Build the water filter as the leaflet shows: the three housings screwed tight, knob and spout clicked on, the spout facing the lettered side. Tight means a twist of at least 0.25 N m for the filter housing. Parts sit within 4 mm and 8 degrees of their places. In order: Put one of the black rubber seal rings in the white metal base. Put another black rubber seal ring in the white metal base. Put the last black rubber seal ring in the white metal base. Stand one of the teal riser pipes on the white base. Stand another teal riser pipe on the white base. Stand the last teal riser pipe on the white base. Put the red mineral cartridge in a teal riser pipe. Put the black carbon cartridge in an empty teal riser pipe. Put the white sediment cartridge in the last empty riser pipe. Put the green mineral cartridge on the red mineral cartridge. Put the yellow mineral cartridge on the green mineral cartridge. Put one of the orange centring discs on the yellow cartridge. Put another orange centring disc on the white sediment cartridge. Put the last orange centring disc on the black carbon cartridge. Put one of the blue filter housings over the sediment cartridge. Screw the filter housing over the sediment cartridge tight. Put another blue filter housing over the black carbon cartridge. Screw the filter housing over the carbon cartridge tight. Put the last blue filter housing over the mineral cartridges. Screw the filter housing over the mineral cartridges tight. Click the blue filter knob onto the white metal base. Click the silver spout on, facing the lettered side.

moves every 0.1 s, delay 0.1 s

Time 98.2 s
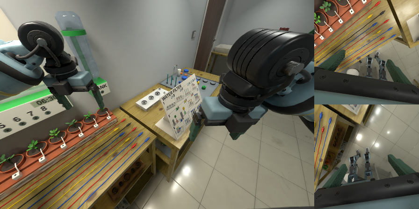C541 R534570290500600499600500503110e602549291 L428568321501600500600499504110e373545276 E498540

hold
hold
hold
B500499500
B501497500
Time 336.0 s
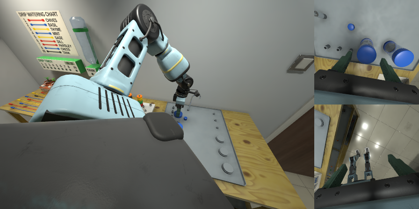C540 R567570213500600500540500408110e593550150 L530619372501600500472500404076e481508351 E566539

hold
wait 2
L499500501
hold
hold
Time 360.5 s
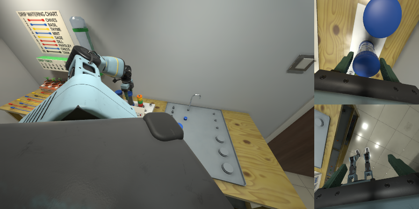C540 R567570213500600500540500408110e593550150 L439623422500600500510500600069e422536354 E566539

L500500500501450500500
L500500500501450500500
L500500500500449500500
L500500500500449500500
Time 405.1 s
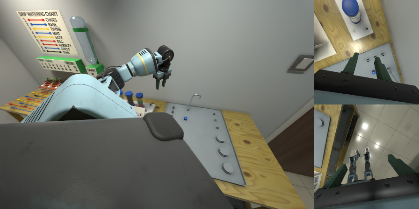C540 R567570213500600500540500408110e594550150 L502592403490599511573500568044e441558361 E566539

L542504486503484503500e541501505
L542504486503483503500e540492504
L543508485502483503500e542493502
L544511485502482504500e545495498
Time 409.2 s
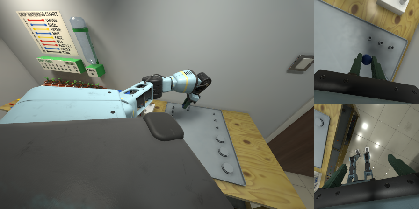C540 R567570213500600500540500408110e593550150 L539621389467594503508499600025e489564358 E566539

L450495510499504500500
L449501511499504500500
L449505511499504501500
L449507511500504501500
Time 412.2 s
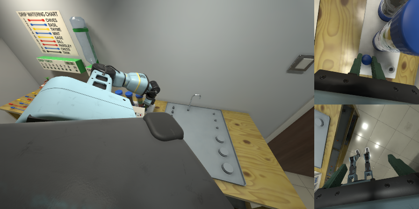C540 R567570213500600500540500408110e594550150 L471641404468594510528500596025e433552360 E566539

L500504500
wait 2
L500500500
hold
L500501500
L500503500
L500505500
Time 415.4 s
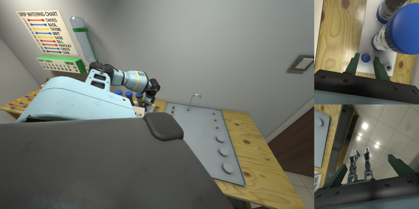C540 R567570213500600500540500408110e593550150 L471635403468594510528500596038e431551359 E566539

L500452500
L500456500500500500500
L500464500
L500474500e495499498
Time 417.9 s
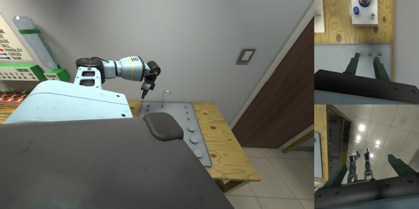C540 R567570213500600500540500408110e593550150 L471609403468594510528500596038e425545356 E566539

hold
L511497506500498499497
L523494514499496497497
L534492520498494495500
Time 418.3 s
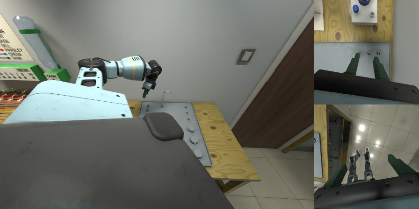C540 R567570213500600500540500408110e594550150 L475608405469595509526499596035e427546357 E566539

L541491524499492494500
L545490526499491494500
L544490526499492494500
L541495525500493495500
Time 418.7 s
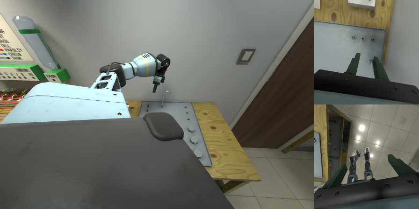C540 R567570213500600500540500408110e594550150 L492604416477597503514501599035e444553363 E566539

L536500521501493495500
L525507514501495496500
L514511509501497498500
L506509505
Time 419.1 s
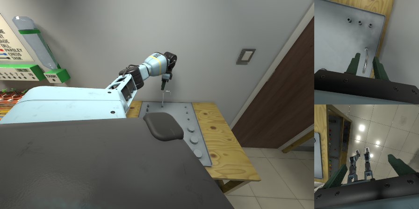C540 R567570213500600500540500408110e593550150 L505606423483599500505501600035e464557364 E566539

hold
hold
hold
L499513501
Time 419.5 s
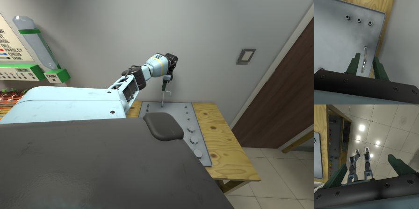C540 R567570213500600500540500408110e594550150 L507607424483599501505500600035e467557364 E566539

L499526501
L499533500
L500533500500500499500
L500527500
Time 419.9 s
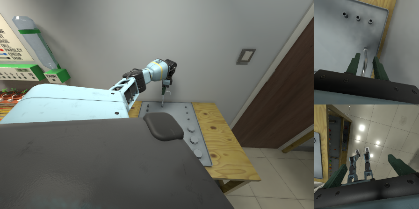C540 R567570213500600500540500408110e593550150 L506618424483599501505500600035e467561363 E566539

L500518500
L500508500
hold
hold
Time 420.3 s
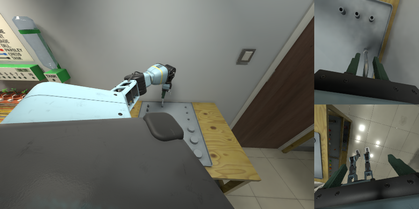C540 R567570213500600500540500408110e593550150 L506625424484599501505500600035e468564363 E566539

L500500500500500500465
hold
hold
hold
hold
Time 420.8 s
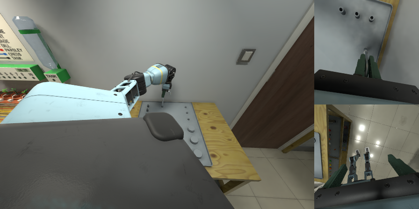C540 R567570213500600500540500408110e593550150 L506625424484599501505500600010e468564363 E566539

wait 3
L500497500
L500493500
L500486500
L498479500500501500500
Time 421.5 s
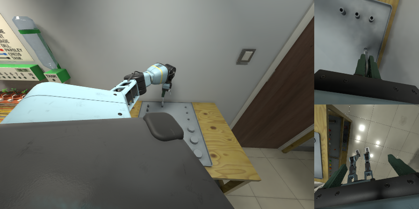C540 R567570213500600500540500408110e593550150 L506624424484599501505500600010e468563363 E566539

L492475500500506500500
L485474499500513500500
L477480498500516500500
L470486498499517499500
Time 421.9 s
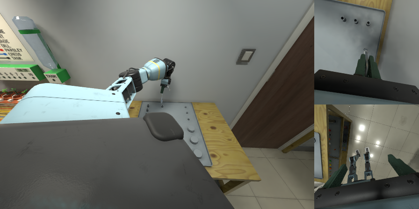C540 R567570213500600500540500408110e593550150 L503613424484599503515499599010e461559364 E566539

L467491498499518499500
L467494498500518500500
L466496497500518500500
L466496497499518499500
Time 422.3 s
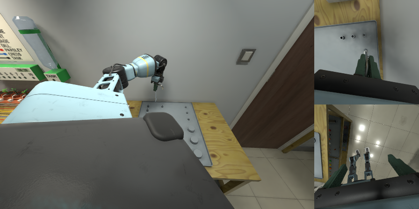C540 R567570213500600500540500408110e594550150 L489609423486599507541499591010e444554363 E566539

L466496497499518499500
L467496498499518500500
L466496498499518500500
L466497497500517500500e472486487
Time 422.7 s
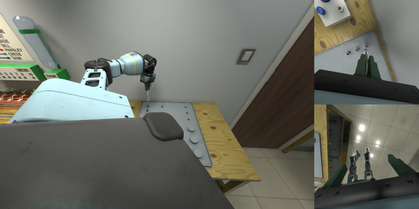C540 R567570213500600500540500408110e594550150 L475607422489599510564499576010e430547359 E566539

L466496497500517500500e474486486
L467496497499518499500e477486486
L466497497499518500500e478487485
L467496497499518500500
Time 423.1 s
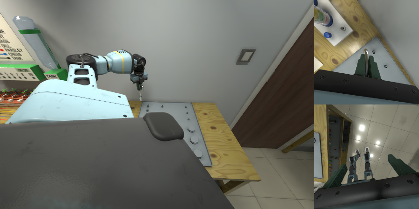C540 R567570213500600500540500408110e594550150 L460605421493599513583499556010e418540353 E566539

L467496497499518500500
L466497497499518500500
L466497497500518500500
L467499496500518500500
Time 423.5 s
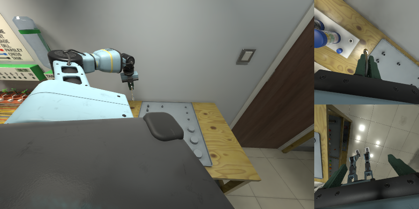C540 R567570213500600500540500408110e594550150 L445604420497599513595499532010e410536346 E566539

L467502496499518500500
L469505497499517500500e488503489
L477510498500514500500
L486513499500510500500
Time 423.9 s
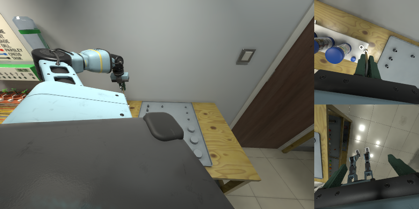C540 R567570213500600500540500408110e593550150 L430605419500599513600499505010e404534340 E566539

L493509500
hold
hold
hold
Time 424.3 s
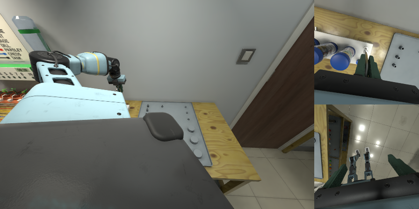C540 R567570213500600500540500408110e593550150 L426608418501599513600499496010e402535339 E566539

L500501500
L501503499500501500500
L501505499
L501505499
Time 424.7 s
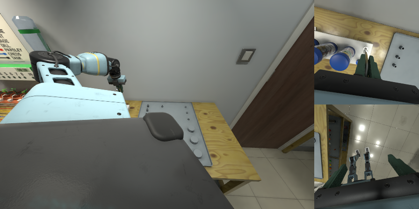C540 R567570213500600500540500408110e593550150 L427609418501599514600499495010e402535340 E566539

L500505499
L500506499
L501505500
L501504500
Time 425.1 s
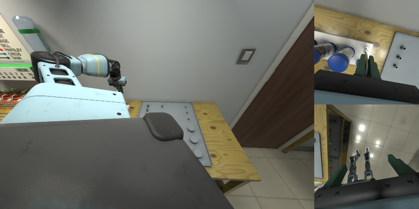C540 R567570213500600500540500408110e593550150 L427612418501599513600499495010e403536340 E566539

L500505500
L500505500
L500504500
L500504500
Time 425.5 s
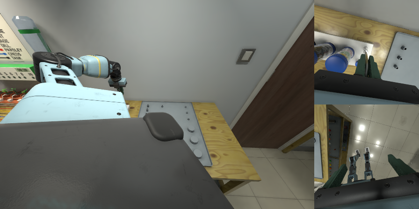C540 R567570213500600500540500408110e593550150 L427614418501599513600499495010e403536340 E566539

L500505500
L500507500
L500506500
L500504500
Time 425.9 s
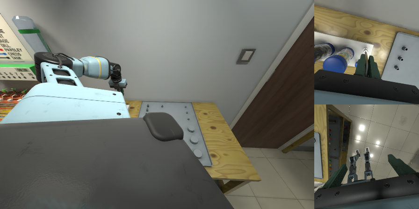C540 R567570213500600500540500408110e593550150 L427616418501599514600499495010e403537341 E566539

hold
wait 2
L500502499
L500504499
L500505499499500500500
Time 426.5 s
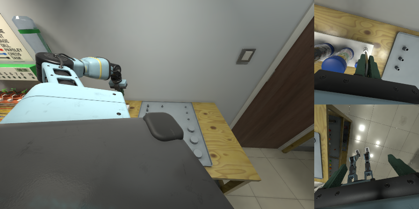C540 R567570213500600500540500408110e593550150 L427617418501599514600499496010e403537341 E566539

L500507500
L500508500
hold
L500509499
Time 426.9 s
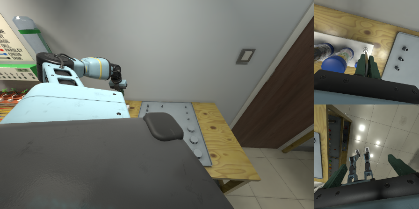C540 R567570213500600500540500408110e593550151 L427617419502599514600499496010e404537342 E566539

L501507499
L501505499
L501502499
L501500499
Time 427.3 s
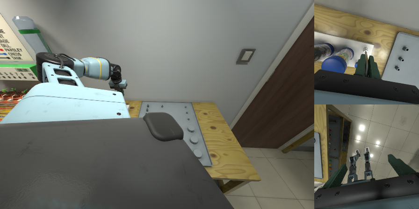C540 R567570213500600500540500408110e593550150 L427617418501599514600499496010e404537341 E566539

L501498499
L500497499
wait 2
L501498499
L501499499500500500522
hold
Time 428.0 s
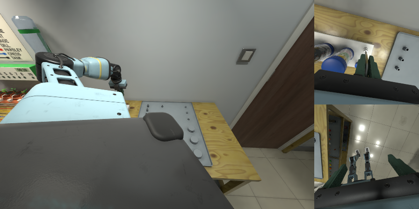C540 R567570213500600500540500408110e594550150 L427617418501599514600499496010e404537341 E566539

L500500500
hold
hold
hold
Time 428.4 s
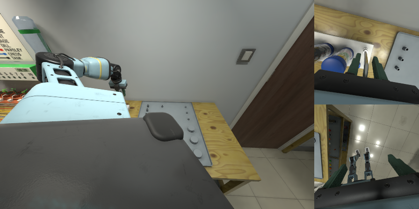C540 R567570213500600500540500408110e593550150 L427617418502599514600499495032e404537341 E566539

hold
L500487500
L500472500e495495495
L499460499e494493494
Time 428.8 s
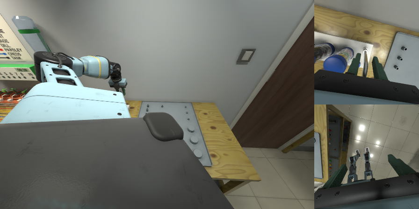C540 R567570213500600500540500408110e593550150 L427613418501599514600499496032e403536341 E566539

L501454498e495490493
L503455490e493487489
L505461480
L508468467
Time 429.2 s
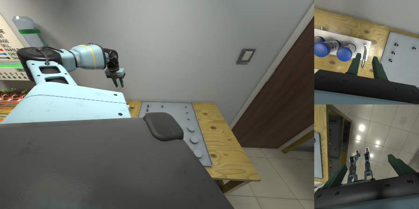C540 R567570213500600500540500408110e593550150 L428594415501599514600499495032e400532336 E566539

L510475458
L511484456
L510492460e486493475
L507503472
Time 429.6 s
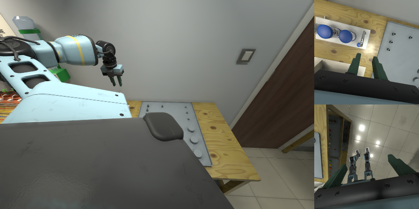C540 R567570213500600500540500408110e593550150 L432584398501599514600500495032e393524325 E566539

L504512484
L502510493
hold
L501501499
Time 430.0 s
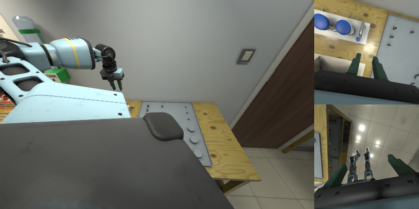C540 R567570213500600500540500408110e594550150 L433587391501599514600499495032e390524319 E566539

hold
hold
hold
hold
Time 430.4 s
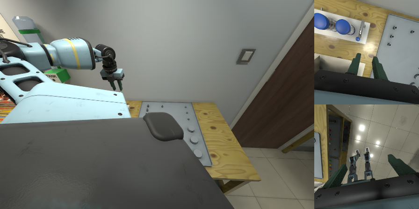C540 R567570213500600500540500408110e593550150 L434587391501599514600499495032e390524319 E566539

hold
hold
hold
hold
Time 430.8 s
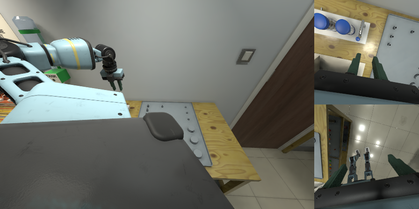C540 R567570213500600500540500408110e593550150 L434587391501599513600499495032e390524319 E566539

done
